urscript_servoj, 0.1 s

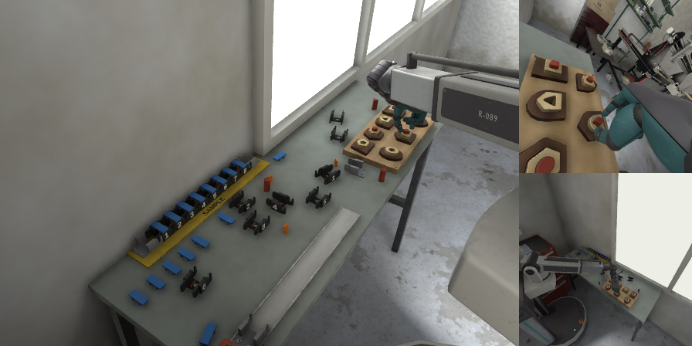R joints 20 73 163 -43 -77 100, 597 -340 61, -4 -7 -100, -32 -94 8, 7, tips 15 28 122, 15 67 123, 6 34 80, -8 30 74, -18 31 64. Torso joints 689. Base. Camera -45 686 761, 64 -46 -62, -59 -81 0
servoj([0.3572, 1.2821, 0.163, -0.7522, -1.3504, 1.7387])
rq_move(235)
set_thumb([0.015, 0.028, 0.122])
set_index([0.015, 0.067, 0.123])
set_middle([0.006, 0.034, 0.080])
set_ring([-0.008, 0.030, 0.074])
set_little([-0.018, 0.031, 0.064])
set_torso([0.689])
set_base([0.000, 0.000, 0.0000])

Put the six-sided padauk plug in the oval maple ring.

servoj([0.3348, 1.3098, 0.151, -0.7297, -1.4189, 1.7782])
rq_move(219)
set_thumb([0.015, 0.025, 0.122])
set_index([0.015, 0.070, 0.123])
set_middle([0.006, 0.036, 0.084])
set_ring([-0.008, 0.031, 0.078])
set_little([-0.018, 0.032, 0.070])
set_base([0.000, 0.000, -0.0001])
